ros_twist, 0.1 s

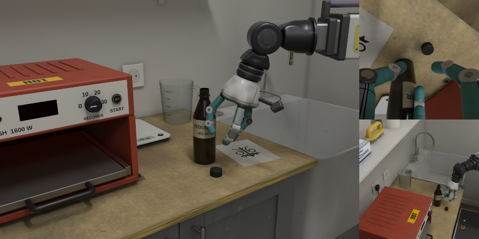R 369 427 95, 21 27 -94, 0 96 27, 46, tips 0 -31 147, 27 15 146, -27 16 147. Camera -254 979 401, 79 -53 -31, -56 -82 -2

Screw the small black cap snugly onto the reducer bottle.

twist: {linear: {x: -0.024, y: 0.007, z: 0.002}, angular: {x: -0.01, y: 0.15, z: 0.00}}
gripper: {position: 0.046}
thumb: {thumb_x: 0.000, thumb_y: 0.000, thumb_z: 0.000}
index: {index_x: 0.000, index_y: 0.000, index_z: 0.000}
middle: {middle_x: 0.000, middle_y: 0.000, middle_z: 0.000}
